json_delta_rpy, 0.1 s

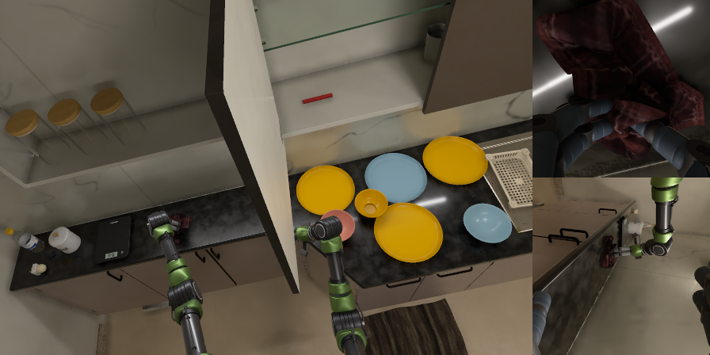R 643 105 190, 1 97 -23, -18 23 96, 126, tips 0 -75 146, 12 74 147, -12 74 147. L 744 641 35, 26 -8 -96, 31 95 0, 13, tips 0 15 145, 12 -17 146, -12 -14 146. Base. Camera 105 -144 1474, 52 21 -83, 11 -98 -18

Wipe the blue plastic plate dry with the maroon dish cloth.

{"left": {"grip": 0.47, "thumb": {"thumb_x": 0.0, "thumb_y": 2.7, "thumb_z": -0.4}, "middle": {"middle_x": 0.0, "middle_y": -1.9, "middle_z": -0.4}}}
